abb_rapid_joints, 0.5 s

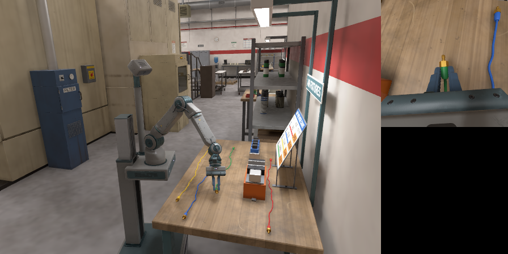R joints 24 37 -10 105 -55 28 103, 500 -389 64, 4 -58 -81, -100 -7 0, 15. Torso joints 541. Base. Camera 505 -1682 800, -10 95 -28, 99 10 -3
MoveAbsJ [23.7,36.6,-9.7,105.2,-55.2,28.1,103.0], vmax, fine, tool0;
g_MoveTo 14.5;
Set_torso [541.4];
Set_base [0.0,0.0,0.0];

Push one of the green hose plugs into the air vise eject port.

MoveAbsJ [23.5,29.2,-7.7,114.6,-68.7,12.1,91.8], vmax, fine, tool0;
g_MoveTo 0.0;
